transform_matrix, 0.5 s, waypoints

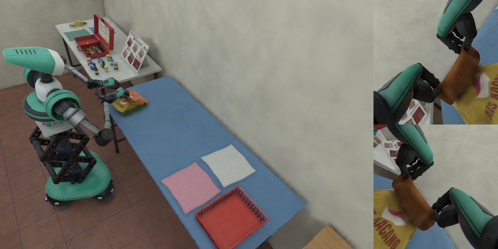R 529 -63 172, 68 1 -73, 66 42 62, 1, tips 11 35 124, 21 52 126, 3 52 128, -13 49 123, -27 49 110. L 533 70 170, 68 0 -74, -67 43 -61, 1, tips 18 -36 124, 22 -53 126, 5 -51 127, -12 -47 122, -27 -49 109. Base. Camera -177 -1486 1395, 51 50 -70, 75 -65 7
right matrix: -0.316 0.663 0.679 0.529 0.906 0.424 0.007 -0.063 -0.283 0.617 -0.734 0.172; gripper: 0.001; thumb: 0.011 0.035 0.124; index: 0.021 0.052 0.126; middle: 0.003 0.052 0.128; ring: -0.013 0.049 0.123; little: -0.027 0.049 0.110
left matrix: -0.310 -0.667 0.678 0.533 -0.905 0.425 0.005 0.070 -0.291 -0.612 -0.735 0.170; gripper: 0.001; thumb: 0.018 -0.036 0.124; index: 0.022 -0.053 0.126; middle: 0.005 -0.051 0.127; ring: -0.012 -0.047 0.122; little: -0.027 -0.049 0.109
base: 0.000 0.000 0.000

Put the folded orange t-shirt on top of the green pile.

right matrix: -0.320 0.682 0.658 0.491 0.908 0.419 0.007 -0.063 -0.271 0.599 -0.753 0.133; gripper: 0.000; thumb: 0.020 0.076 0.102; index: 0.019 0.028 0.114; middle: 0.005 0.036 0.119; ring: -0.013 0.047 0.122
left matrix: -0.319 -0.685 0.654 0.496 -0.904 0.428 0.008 0.070 -0.286 -0.589 -0.756 0.130; gripper: 0.000; thumb: 0.021 -0.074 0.103; index: 0.018 -0.026 0.113; middle: 0.005 -0.036 0.118; little: -0.027 -0.050 0.109
